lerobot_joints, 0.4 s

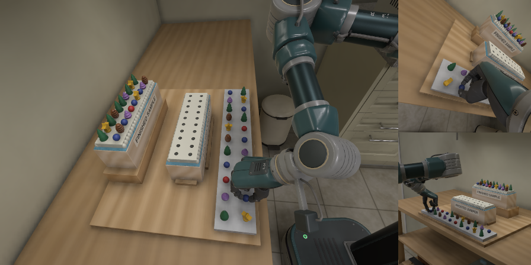R joints 97 33 -111 124 -129 88 -63, 481 -52 46, 1 0 -100, 94 -34 1, 3, tips 15 33 124, 16 58 125, 7 44 71, -10 40 63, -21 40 57. Torso joints 667. Camera 549 145 518, 7 -66 -75, -100 1 -10
{"j1.pos": 97.5, "j2.pos": 32.7, "j3.pos": -110.9, "j4.pos": 123.7, "j5.pos": -129.3, "j6.pos": 88.1, "j7.pos": -63.2, "grip.pos": 4, "thumb_x.pos": 15.1, "thumb_y.pos": 32.7, "thumb_z.pos": 123.9, "index_x.pos": 16.0, "index_y.pos": 58.1, "index_z.pos": 125.5, "middle_x.pos": 6.6, "middle_y.pos": 44.1, "middle_z.pos": 71.0, "ring_x.pos": -9.7, "ring_y.pos": 40.0, "ring_z.pos": 63.1, "little_x.pos": -20.9, "little_y.pos": 39.8, "little_z.pos": 56.6, "t1.pos": 666.7}

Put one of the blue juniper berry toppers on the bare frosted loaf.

{"j1.pos": 103.4, "j2.pos": 35.0, "j3.pos": -107.8, "j4.pos": 122.7, "j5.pos": -122.3, "j6.pos": 88.3, "j7.pos": -68.4, "grip.pos": 0, "thumb_x.pos": 16.1, "thumb_y.pos": 44.4, "thumb_z.pos": 120.5, "index_x.pos": 17.8, "index_y.pos": 46.9, "index_z.pos": 121.5, "middle_x.pos": 6.6, "middle_y.pos": 44.1, "middle_z.pos": 66.5, "ring_x.pos": -9.6, "ring_y.pos": 40.0, "ring_z.pos": 58.8, "little_x.pos": -20.8, "little_y.pos": 39.9, "little_z.pos": 53.7, "t1.pos": 667.1}
